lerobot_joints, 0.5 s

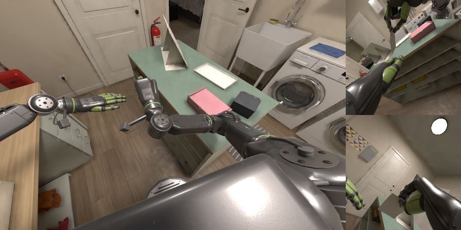R joints 45 22 -70 125 141 85 -112, 505 -16 1077, 85 4 -53, 53 2 85, 0, tips 15 41 123, 23 52 125, 7 52 124, -10 43 56, -22 42 51. L joints 80 56 -91 96 117 -39 -46, 513 161 949, 9 -21 -97, -37 90 -23, 30, tips 55 -104 74, 27 -144 97, 4 -154 101, -18 -145 97, -40 -123 85. Torso joints 445. Base. Head -19 54. Camera 98 -19 1404, 55 -19 -81, -32 -95 1
{"right_j1.pos": 44.7, "right_j2.pos": 21.6, "right_j3.pos": -69.8, "right_j4.pos": 125.4, "right_j5.pos": 140.6, "right_j6.pos": 84.7, "right_j7.pos": -111.7, "right_grip.pos": 0, "right_thumb_x.pos": 15.4, "right_thumb_y.pos": 41.4, "right_thumb_z.pos": 122.8, "right_index_x.pos": 23.0, "right_index_y.pos": 52.3, "right_index_z.pos": 124.8, "right_middle_x.pos": 6.8, "right_middle_y.pos": 52.0, "right_middle_z.pos": 123.9, "right_ring_x.pos": -9.9, "right_ring_y.pos": 43.4, "right_ring_z.pos": 55.7, "right_little_x.pos": -22.1, "right_little_y.pos": 41.9, "right_little_z.pos": 51.1, "left_j1.pos": 79.9, "left_j2.pos": 55.8, "left_j3.pos": -91.4, "left_j4.pos": 95.7, "left_j5.pos": 116.8, "left_j6.pos": -38.9, "left_j7.pos": -45.5, "left_grip.pos": 31, "left_thumb_x.pos": 55.3, "left_thumb_y.pos": -103.7, "left_thumb_z.pos": 74.2, "left_index_x.pos": 27.1, "left_index_y.pos": -143.6, "left_index_z.pos": 96.8, "left_middle_x.pos": 4.5, "left_middle_y.pos": -153.7, "left_middle_z.pos": 101.4, "left_ring_x.pos": -17.8, "left_ring_y.pos": -145.0, "left_ring_z.pos": 97.5, "left_little_x.pos": -40.2, "left_little_y.pos": -123.2, "left_little_z.pos": 84.8, "t1.pos": 444.6, "forward.pos": 0.0, "left.pos": 0.0, "turn_left.pos": 0.0, "pan.pos": -18.9, "tilt.pos": 53.7}

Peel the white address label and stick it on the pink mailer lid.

{"right_j1.pos": 44.9, "right_j2.pos": 21.2, "right_j3.pos": -69.8, "right_j4.pos": 124.4, "right_j5.pos": 140.9, "right_j6.pos": 84.3, "right_j7.pos": -111.5, "right_grip.pos": 0, "right_thumb_x.pos": 16.5, "right_thumb_y.pos": 52.7, "right_thumb_z.pos": 118.6, "right_index_x.pos": 21.5, "right_index_y.pos": 45.7, "right_index_z.pos": 121.7, "right_middle_x.pos": 5.9, "right_middle_y.pos": 45.8, "right_middle_z.pos": 120.8, "right_ring_x.pos": -10.0, "right_ring_y.pos": 43.1, "right_ring_z.pos": 55.7, "right_little_x.pos": -21.7, "right_little_y.pos": 42.0, "right_little_z.pos": 51.5, "left_j1.pos": 79.4, "left_j2.pos": 55.4, "left_j3.pos": -91.0, "left_j4.pos": 94.5, "left_j5.pos": 117.6, "left_j6.pos": -39.3, "left_j7.pos": -46.6, "left_grip.pos": 32, "left_thumb_x.pos": 54.8, "left_thumb_y.pos": -103.9, "left_thumb_z.pos": 74.3, "left_index_x.pos": 27.7, "left_index_y.pos": -143.3, "left_index_z.pos": 97.0, "left_middle_x.pos": 4.5, "left_middle_y.pos": -153.9, "left_middle_z.pos": 101.3, "left_ring_x.pos": -17.6, "left_ring_y.pos": -144.9, "left_ring_z.pos": 97.6, "left_little_x.pos": -40.3, "left_little_y.pos": -123.2, "left_little_z.pos": 84.8, "t1.pos": 444.6, "forward.pos": 10.6, "left.pos": 18.1, "turn_left.pos": -4.6, "pan.pos": -18.9, "tilt.pos": 53.7}
